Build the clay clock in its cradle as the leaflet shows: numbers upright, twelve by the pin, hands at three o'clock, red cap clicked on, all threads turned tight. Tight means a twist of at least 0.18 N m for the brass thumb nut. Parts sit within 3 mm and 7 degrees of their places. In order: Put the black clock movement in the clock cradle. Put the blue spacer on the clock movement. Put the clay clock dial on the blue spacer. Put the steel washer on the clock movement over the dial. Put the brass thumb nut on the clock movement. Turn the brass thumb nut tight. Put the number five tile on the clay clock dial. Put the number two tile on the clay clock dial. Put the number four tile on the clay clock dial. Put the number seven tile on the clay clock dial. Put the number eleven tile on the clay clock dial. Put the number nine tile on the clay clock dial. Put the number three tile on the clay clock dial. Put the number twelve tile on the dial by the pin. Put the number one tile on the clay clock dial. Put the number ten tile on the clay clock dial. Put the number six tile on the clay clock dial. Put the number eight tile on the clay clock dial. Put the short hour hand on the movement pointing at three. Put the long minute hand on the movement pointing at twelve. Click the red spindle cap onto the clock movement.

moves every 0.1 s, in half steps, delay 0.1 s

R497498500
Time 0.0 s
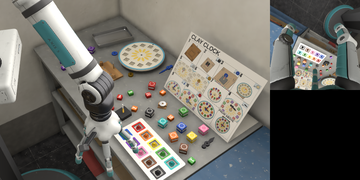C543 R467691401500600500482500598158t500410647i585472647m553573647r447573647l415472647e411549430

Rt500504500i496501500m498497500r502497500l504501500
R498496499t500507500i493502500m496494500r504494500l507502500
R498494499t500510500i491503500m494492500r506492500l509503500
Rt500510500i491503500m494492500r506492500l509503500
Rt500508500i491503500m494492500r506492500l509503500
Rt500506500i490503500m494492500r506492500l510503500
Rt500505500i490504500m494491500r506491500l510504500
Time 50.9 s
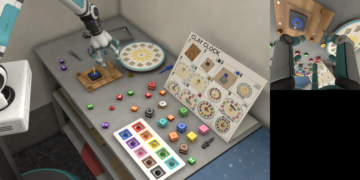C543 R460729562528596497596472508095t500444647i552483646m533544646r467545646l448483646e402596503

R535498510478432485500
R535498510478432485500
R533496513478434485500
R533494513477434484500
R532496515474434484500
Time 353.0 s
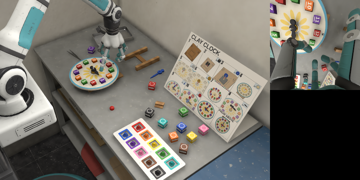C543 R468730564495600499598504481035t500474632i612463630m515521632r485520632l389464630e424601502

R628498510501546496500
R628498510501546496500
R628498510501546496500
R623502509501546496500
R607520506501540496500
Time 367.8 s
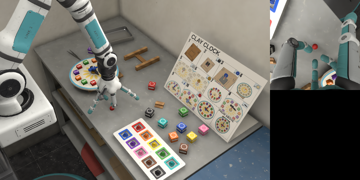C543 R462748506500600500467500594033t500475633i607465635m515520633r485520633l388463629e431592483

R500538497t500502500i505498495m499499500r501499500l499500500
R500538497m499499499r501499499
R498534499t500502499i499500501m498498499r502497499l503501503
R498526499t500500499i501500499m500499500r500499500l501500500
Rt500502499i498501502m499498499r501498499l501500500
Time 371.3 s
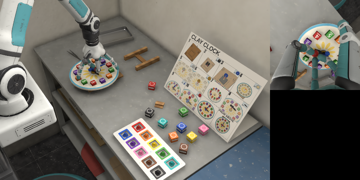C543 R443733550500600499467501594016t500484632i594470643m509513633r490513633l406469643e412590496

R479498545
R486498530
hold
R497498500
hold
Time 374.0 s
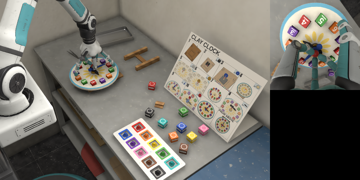C543 R439740561500600500467500594016t500484632i594470643m510513633r491512633l406469643e412596505

hold
hold
hold
hold
R500502497
R500506497
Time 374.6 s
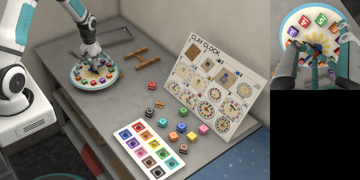C543 R439740561500600500467500594016t500484632i594470643m510513633r491512632l406469643e412596505

R500510497
R500514497
R500514497
R500518497
hold
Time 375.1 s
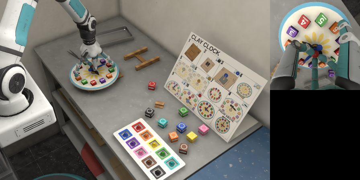C543 R439741561500600501467500594016t500484631i594470643m510513631r491512631l406469643e412597505

hold
hold
R500504497
R500496497
R500494497
hold
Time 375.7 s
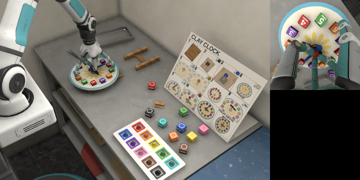C543 R439741561500600500467500594016t500484632i594470643m510513632r491512632l406469643e412597505

hold
Rt500503498m498498498
R500494497t500501499m499499499r501499499
Rt500499500m501500500r500501500
Rm501501500
Rt500499500r499501500
R500498497t500498500i501500499m501502500r498502500l499500499
Rt500495500i510497494m502505500r496505500l491497494
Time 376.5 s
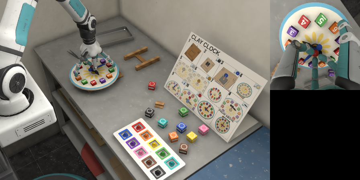C543 R439740561500600500467500594017t500483632i594470643m511513632r491513632l406469643e412596505

Rt500495500i512496492m502505500r496505500l487496491
Ri512496492l488496491
Ri509497493l490497492
Ri507498494r500501500
R500496497i505498496l496498496
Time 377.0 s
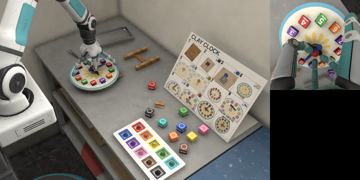C543 R439740561500600500467500594029t500477632i607465634m513518632r486518632l392465633e412596505

R500480497l498499498
R500460497i502499499
R497434490500506500500
R495416481500516500500t500498500m501501500r499501500
R493412464500534500500t500495500m503504500r497504500
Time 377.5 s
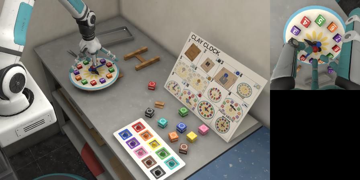C543 R439733560500600500469500595029t500477632i612463630m513519632r487518632l388463629e410592500

R490418448500550500500t500492500m505507500r495507500
R489430443499556502500t500490504m506508504r494509504
R489442443499554502500t500491507m507509508r493509508
R490452451500546500500t500489510m507509510r493509510
R491460460500538500500t500491509m505506508r495506508
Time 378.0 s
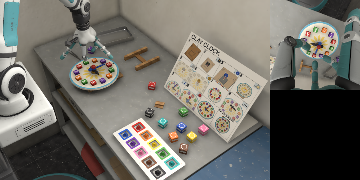C543 R436713548500600500511500599052t500466637i611464630m520527636r480528636l388463629e402579483

R492470468499530502500m503504505r497504505
R496478476499522502500m501502503
R498486486500512500500
hold
hold
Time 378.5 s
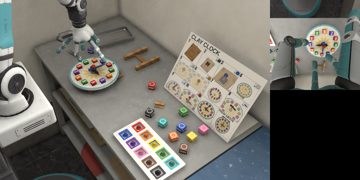C543 R435705541500600500535500594070t500457646i611464630m525535645r474535645l388463629e398575474

hold
hold
hold
hold
hold
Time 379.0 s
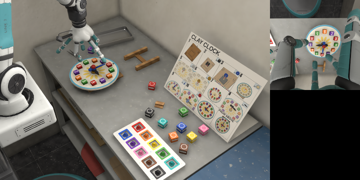C543 R435705541500600500535500594070t500457646i611464630m525535646r474535645l388463629e398575474

hold
hold
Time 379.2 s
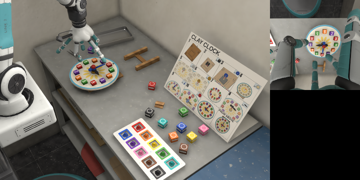C543 R435705541500600500535500594070t500457646i611464630m525535646r474535645l388463629e398575474

hold
hold
hold
hold
hold
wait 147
done
